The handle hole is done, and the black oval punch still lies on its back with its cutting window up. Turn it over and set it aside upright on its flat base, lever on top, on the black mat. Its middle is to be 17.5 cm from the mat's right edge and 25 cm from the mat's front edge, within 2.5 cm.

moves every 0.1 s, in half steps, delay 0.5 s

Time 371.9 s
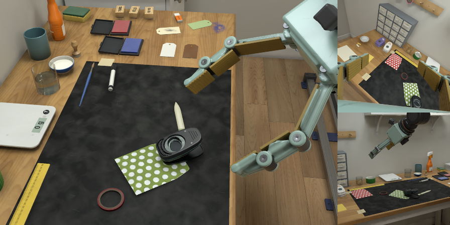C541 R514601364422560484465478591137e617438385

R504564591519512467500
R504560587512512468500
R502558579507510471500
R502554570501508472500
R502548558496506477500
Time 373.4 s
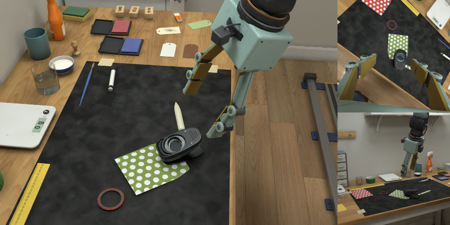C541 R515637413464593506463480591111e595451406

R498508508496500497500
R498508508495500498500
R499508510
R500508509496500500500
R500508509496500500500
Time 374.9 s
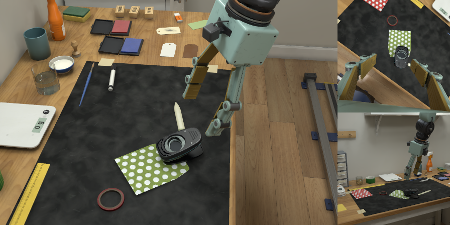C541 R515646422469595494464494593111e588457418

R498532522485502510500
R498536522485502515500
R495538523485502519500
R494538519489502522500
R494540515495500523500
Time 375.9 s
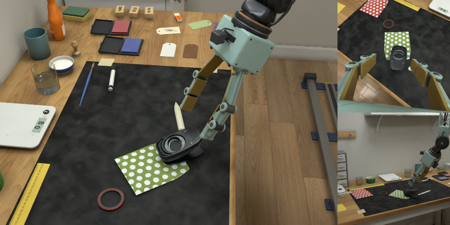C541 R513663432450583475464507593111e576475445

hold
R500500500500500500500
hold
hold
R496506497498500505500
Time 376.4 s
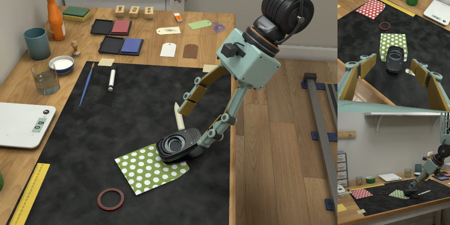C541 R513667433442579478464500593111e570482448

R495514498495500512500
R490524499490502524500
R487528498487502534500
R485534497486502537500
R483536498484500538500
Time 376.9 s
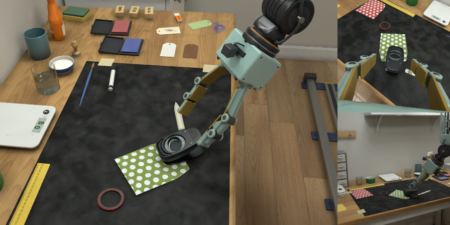C541 R512667433441577478464500593111e570483448

R486534496484500538500
R487536498486502537500
R487534498486502537500
R489532497487500534500
R492526498489500526488
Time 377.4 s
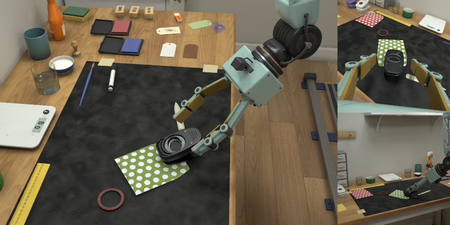C541 R509675432423557472466500594111e559507462

R496516497493500520500
R499508498
hold
hold
R500502500498500501500
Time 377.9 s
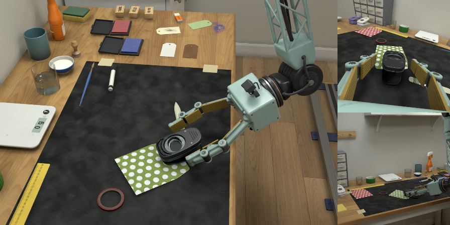C541 R506683432411533469467500594106e550540474

R499502498498500501460
R500500500500500500460
R500500500500500500460
R500498500500500500465
hold
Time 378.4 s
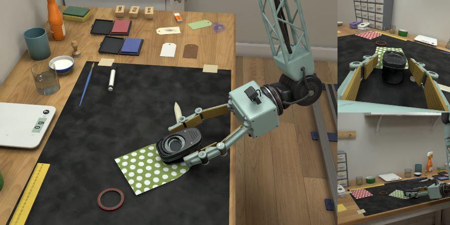C541 R506684431410530468467500594099e549546475

hold
R500496500
R500490500
R500478500
R500466500
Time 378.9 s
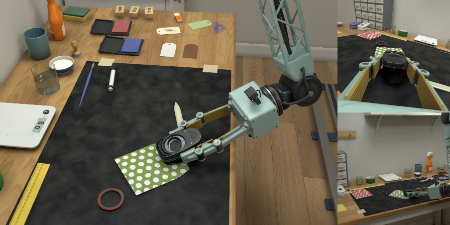C541 R506684431410530468467500594069e549546475

R500454500
R500450500
R500454500
R500460500
R500472500499500503500
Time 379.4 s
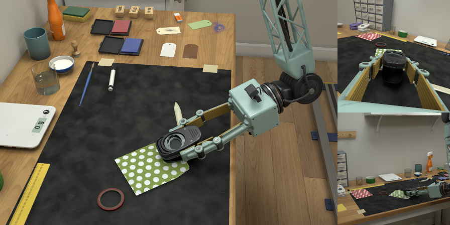C541 R506680431410530468467500594069e550542475

hold
hold
hold
hold
R497490506505498504500
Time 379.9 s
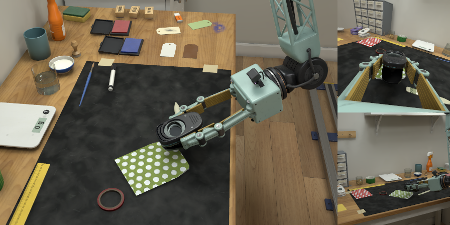C541 R506669431410530468467500594069e553530473

R493482515513496507500
R490478524526490513500
R488476527539482517500
R487478530548478522500
R486480533552476524500
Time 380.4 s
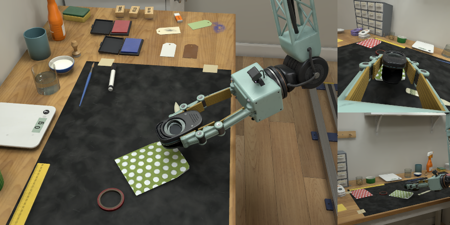C541 R505668432410529468467498594069e553530473

R483482536556476527500
R485482535556476527500
R486484537556478527500
R484486538553480526500
R483490539554480528500
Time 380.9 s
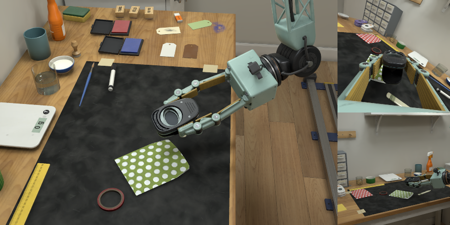C541 R502663439410526464456460580069e559524480

R483492539554478528500
R484492541554478528500
R484494541554480528500
R484496541555480529500
R483498539555480529500
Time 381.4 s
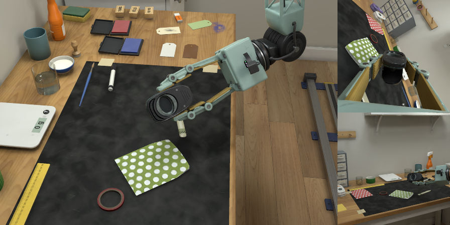C541 R498659448413524458459417539069e566521488

R483498539554480528500
R483500539554480528500
R483504539555480529500
R483504539555480529500
R483506536554480528500
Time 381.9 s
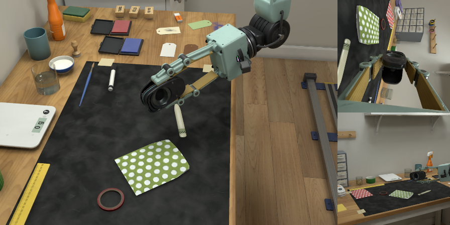C541 R493658460416524451484403480069e571520494

R483508536554478528500
R485512535552478529500
R485514535552478529500
R485514535553478530500
R484518534552476529500
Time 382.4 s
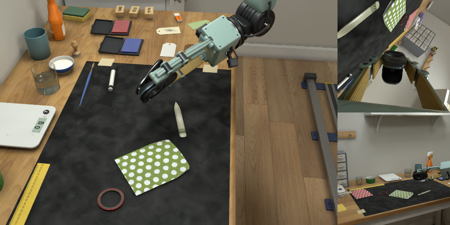C541 R488659470420528447517425436069e575520499

R483526536552476529500
R484534541549478528500
R482544542539484522500
R483552536527490515500
R488550525514498508500
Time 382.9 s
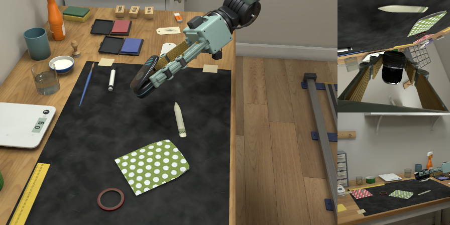C541 R484664479425533443550470418069e576523502

R493540515
R498528508502504499500
R500524504
R504520503
R504518503
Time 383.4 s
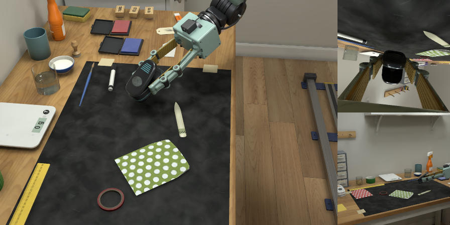C541 R480676488427537442562500422069e575534507

R507516505
R507518505
R505518504
R504516503
R501512502
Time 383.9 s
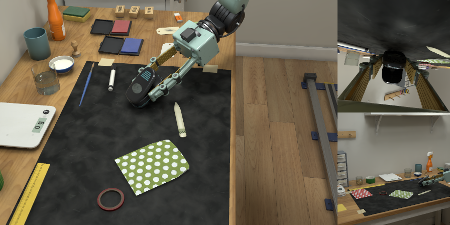C541 R481681489427537443561500421069e574540508

R500508500
hold
hold
R500502500502500499531
hold
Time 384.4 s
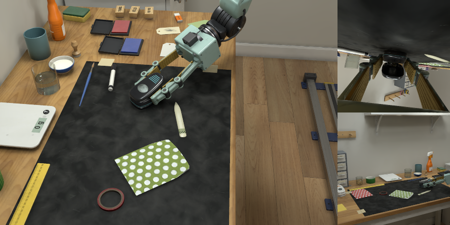C541 R482685490427537443561500421069e574543510

R500500500
hold
R499496498
R500494500
R501484502
R506470506502500499500
R511450508507500492500
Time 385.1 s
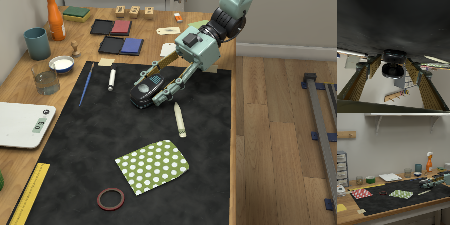C541 R482685490427537443561500421100e574543510

R517434511513500482500
R519428515518500474500
R520434516522498470500
R520440516524498469500
R521438518526498468500
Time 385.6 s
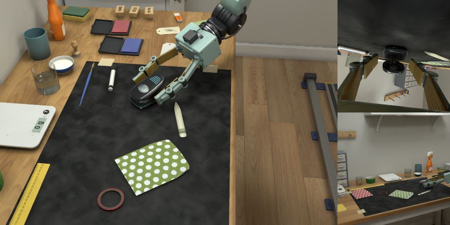C541 R483681491427539444561500421100e576536508

R524440519525498466500
R524446519524498469500
R519460517519500476500
R513474511511500483500
R506488506506498490500
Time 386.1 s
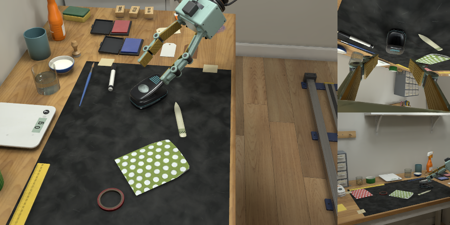C541 R488664495437562453561500420100e583504496

hold
hold
hold
hold
hold
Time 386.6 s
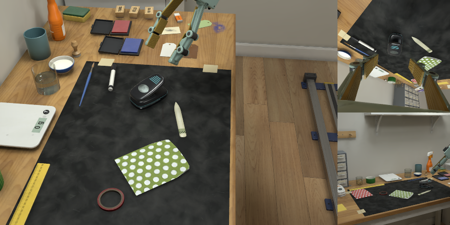C541 R493653499451579463561500420100e587489486

hold
hold
hold
hold
hold
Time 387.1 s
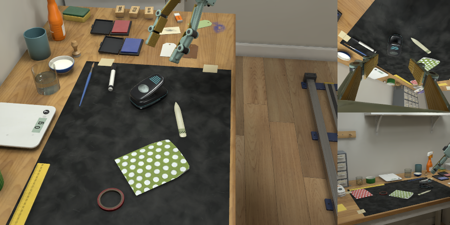C541 R493653499452580463561500421100e587489486

hold
hold
hold
hold
hold
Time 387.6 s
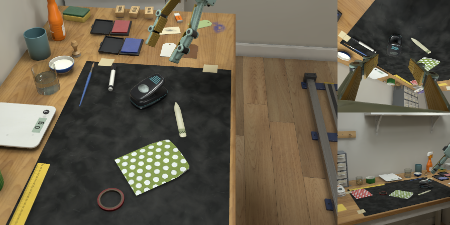C541 R493653499452580463561500421100e587489486

done
